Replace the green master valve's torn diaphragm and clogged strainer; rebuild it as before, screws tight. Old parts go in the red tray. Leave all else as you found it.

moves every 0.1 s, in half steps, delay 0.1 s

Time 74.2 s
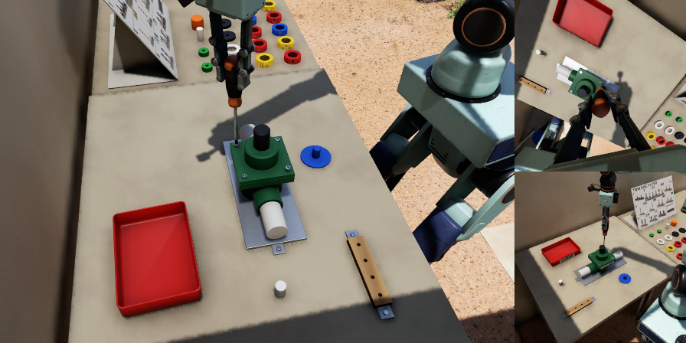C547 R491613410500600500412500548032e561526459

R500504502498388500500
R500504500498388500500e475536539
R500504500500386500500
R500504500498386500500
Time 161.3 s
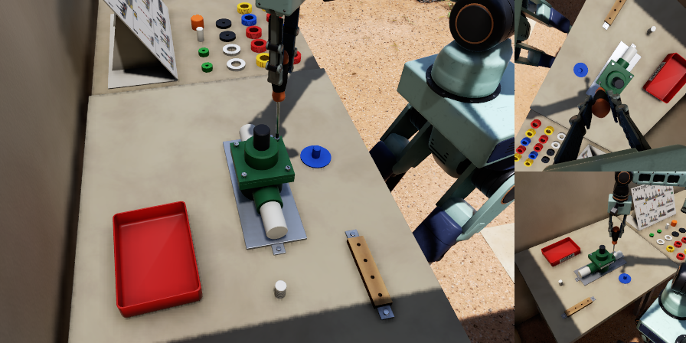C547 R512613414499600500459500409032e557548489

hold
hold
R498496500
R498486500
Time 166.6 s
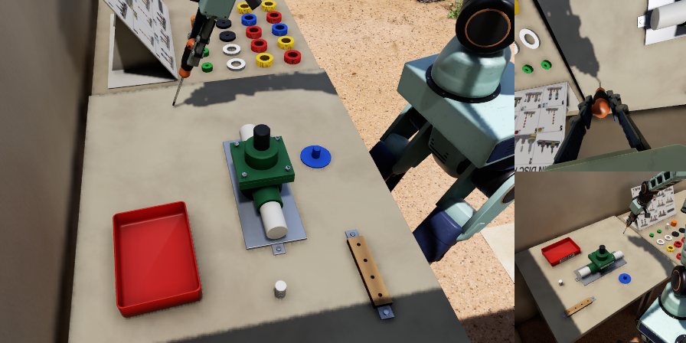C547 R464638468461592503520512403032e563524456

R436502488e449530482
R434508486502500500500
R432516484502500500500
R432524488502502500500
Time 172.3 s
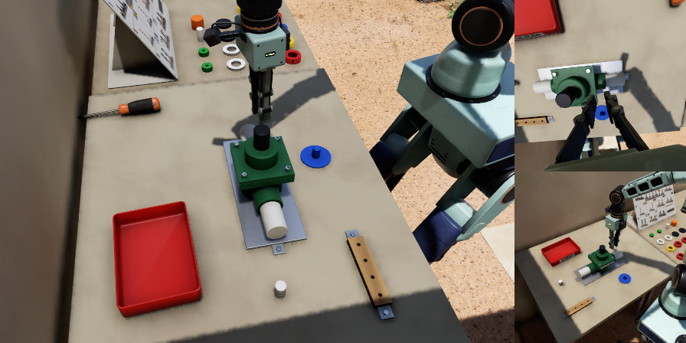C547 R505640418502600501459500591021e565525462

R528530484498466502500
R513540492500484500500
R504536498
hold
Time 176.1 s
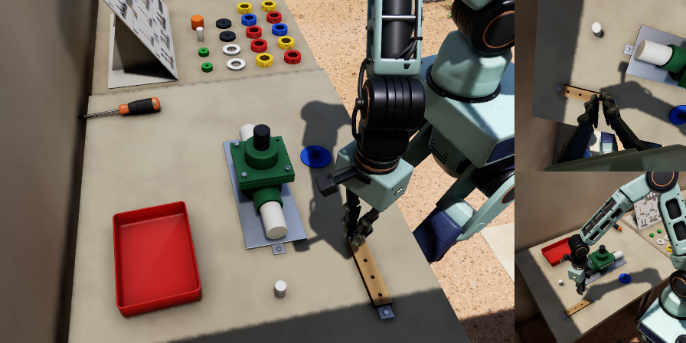C547 R545659355500600500435500576009e551532424

R550530413e494534420
R539530437e496530436
R523528461e497524458
R510518483
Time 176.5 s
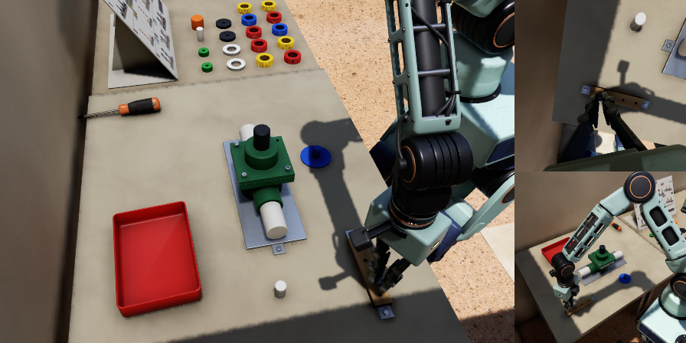C547 R554665338500600500435500576009e549539407

R502506496500500500500
hold
hold
R498504502
R498510502502500502500
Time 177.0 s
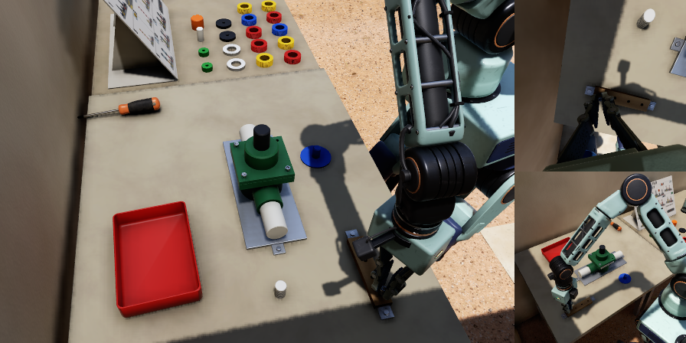C547 R554667337500600500435500576009e548541404

R498514500
R500512500
hold
R500502500
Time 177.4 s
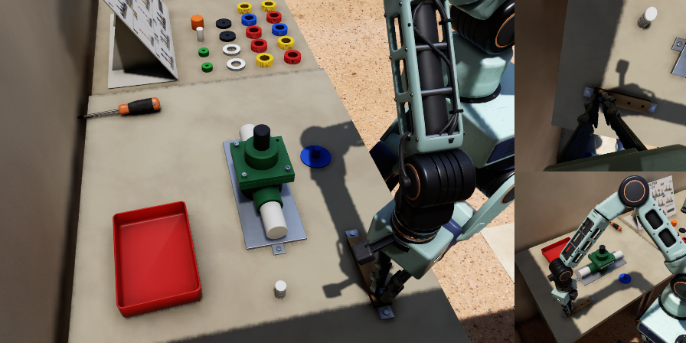C547 R554669337500600501435499576009e548542402

hold
hold
R500504500
R500510500
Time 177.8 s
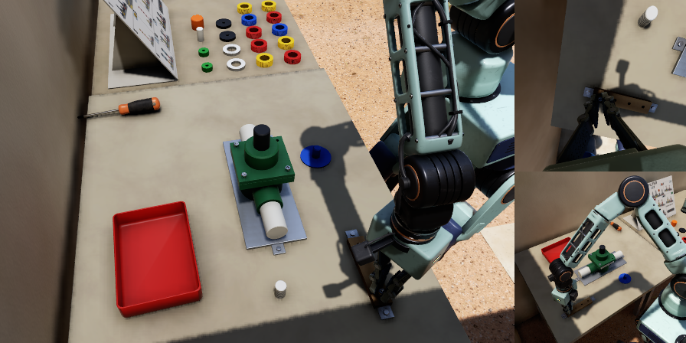C547 R554670337500600501435499576009e548542402

R500512500
R500510500
hold
hold
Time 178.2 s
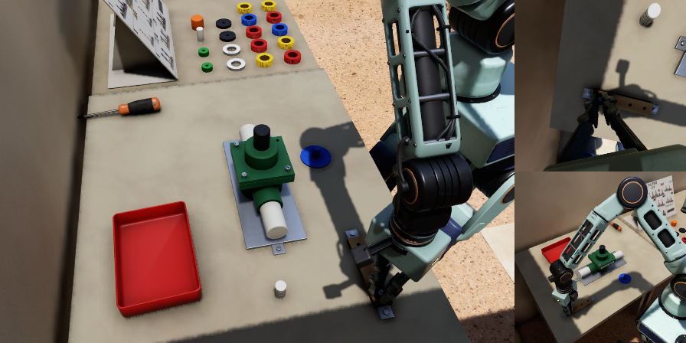C547 R554671337500600501435499576009e548543401

R500502500
hold
R500500500
R500500500500500500512
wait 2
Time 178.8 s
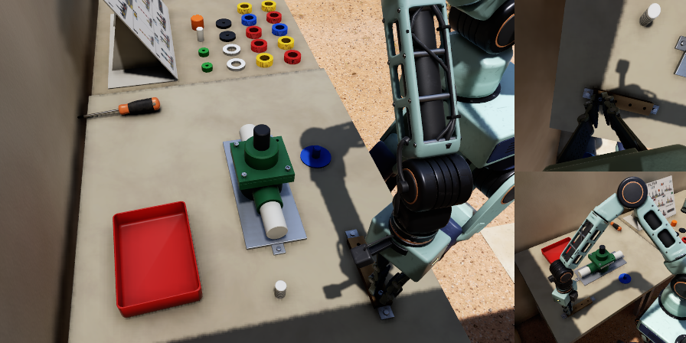C547 R554671337500600501435499576010e548543401

hold
R500498500
R500490500
R498480502
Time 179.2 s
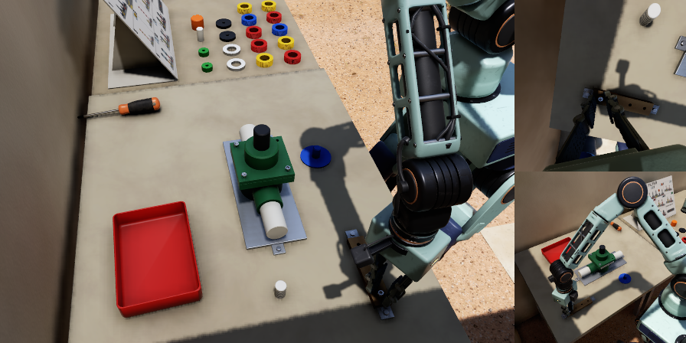C547 R554671337500600501435499576021e548543401

R493468507
R480460517
R454462538e493480555
R431468559e484484570
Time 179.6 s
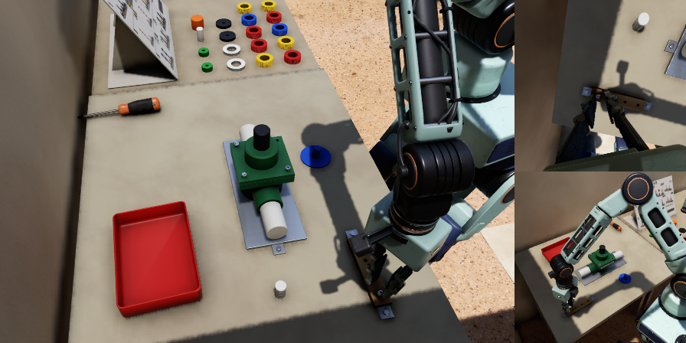C547 R552665339499600501435499576021e549539406

R420474568
R418474570
R418474568
R418474568500500500500
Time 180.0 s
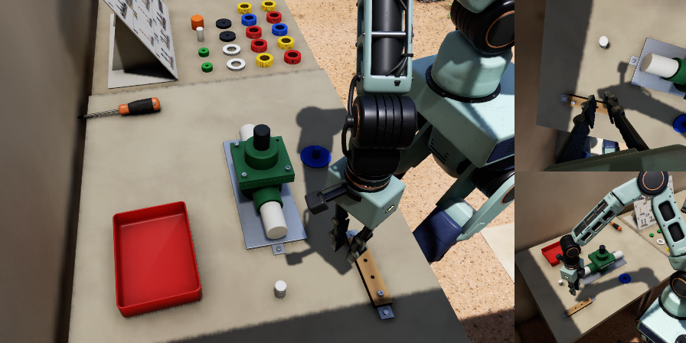C547 R536658353500600500435499576021e547535421

R420476568e494498565
R418474568500498500500
R416474571
R420476568
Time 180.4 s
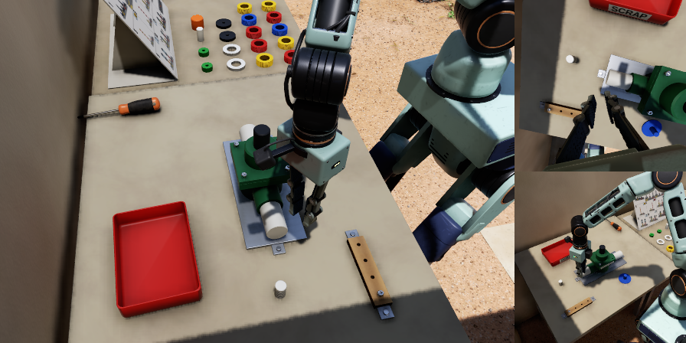C547 R519653368500600500434500575021e546534436

R420476568e496508549
R421480566
R434492554
R450506540
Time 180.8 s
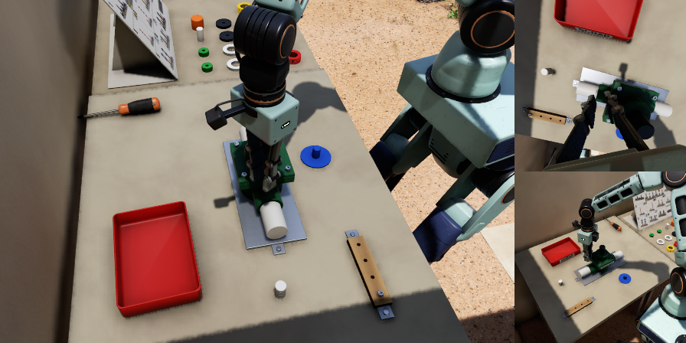C547 R502647383500600500434500575021e546536446

R473520523500500502500
R489528509
R498520502
hold
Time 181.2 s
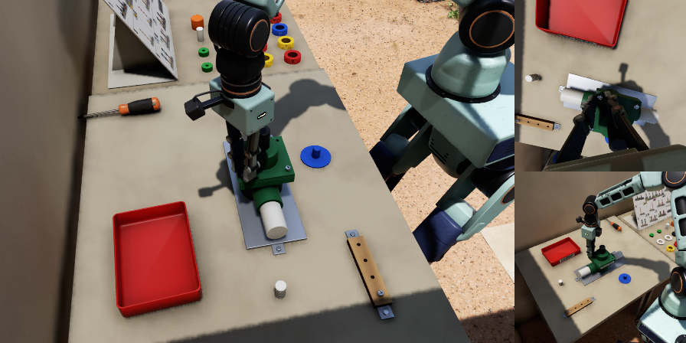C547 R495651389500600500434500575021e543539449

R500500498
hold
R500500500500500500479
hold
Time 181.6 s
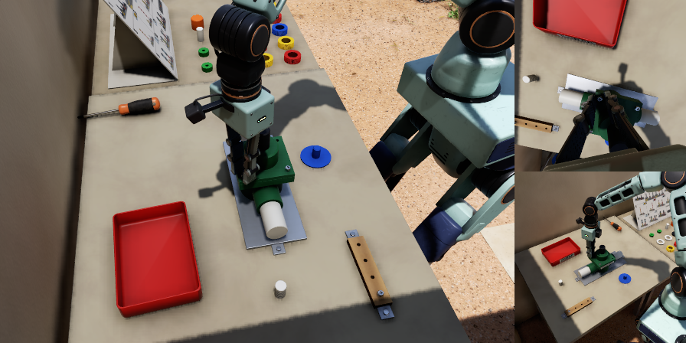C547 R495652389500600500434500575021e543539449

hold
hold
hold
hold
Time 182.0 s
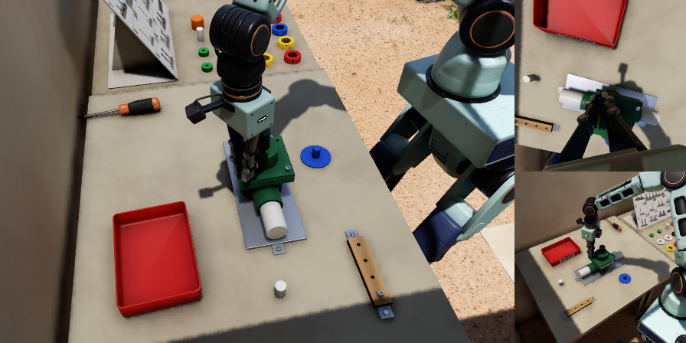C547 R495652389500600500434500575009e543539449

hold
hold
R500484500
R500468498
R507462495e513486505
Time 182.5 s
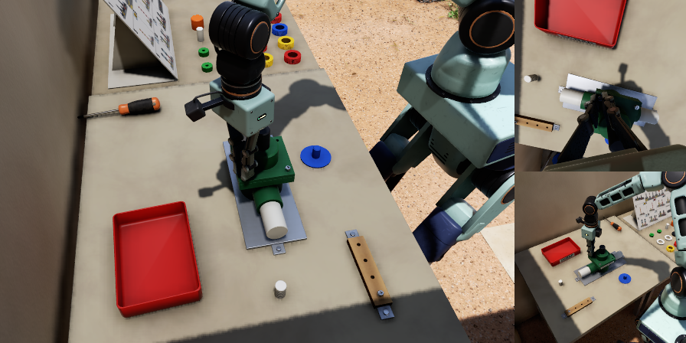C547 R495649389499600500434500575009e544538449

R519470488
R541490471
R565512454
R578526442
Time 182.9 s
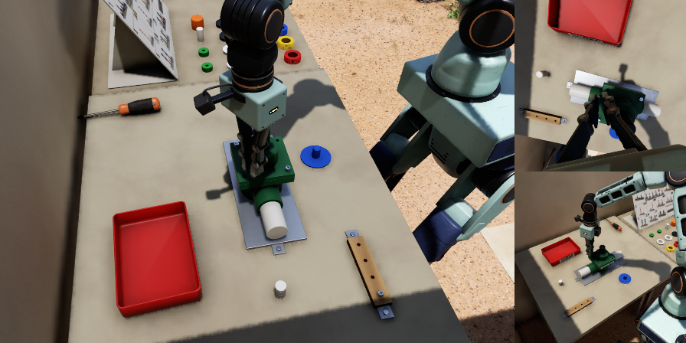C547 R501645385499600500434500575009e547535448

R583530440e503494459
R585530437e501498456
R585530437500502498500e500500452
R583530440e502500447
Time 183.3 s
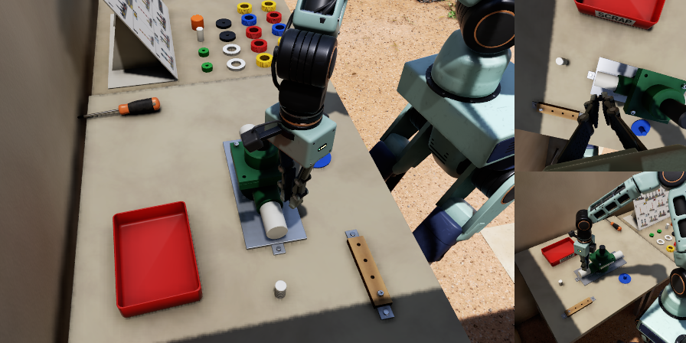C547 R519652371499600500434499575009e548533439

R583530440e501502443
R585530439500500500500e503506439
R585530439e502510435
R583530440
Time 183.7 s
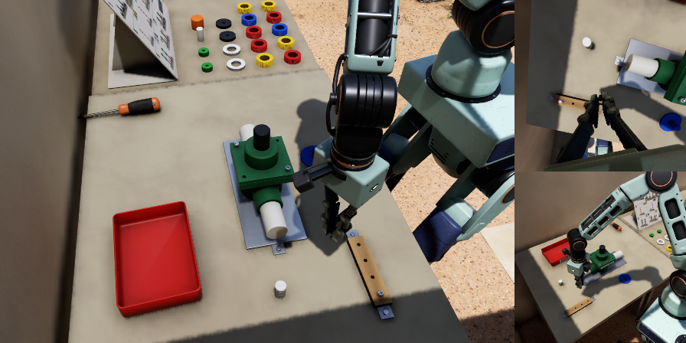C547 R537658358499600501435499576009e548533426

R580530444
R559532459
R535528474
R515518488500500498500
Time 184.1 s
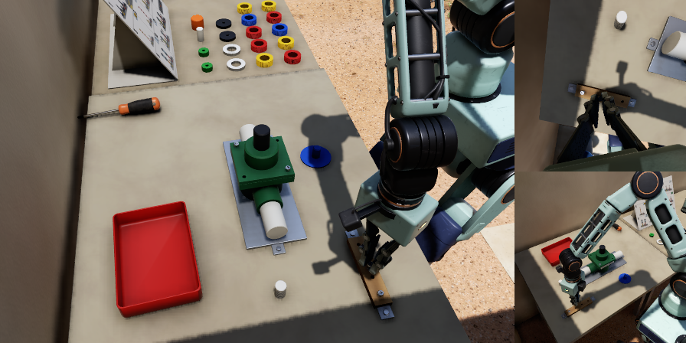C547 R550664347499600501435499576009e550536412

hold
R500500500
hold
R500500500
R500506500
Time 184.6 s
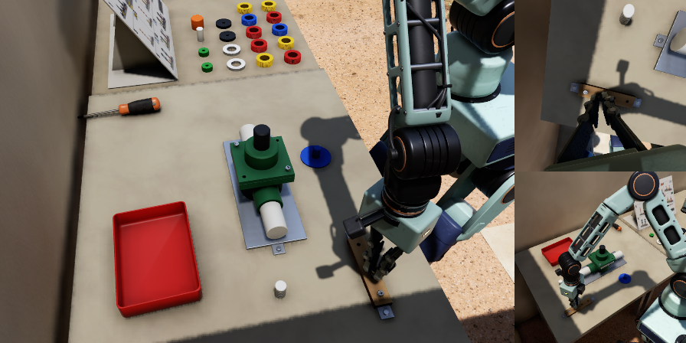C547 R552667346500600501435499576009e549537409

R502512500500502500500
R502514500
R500512500
hold
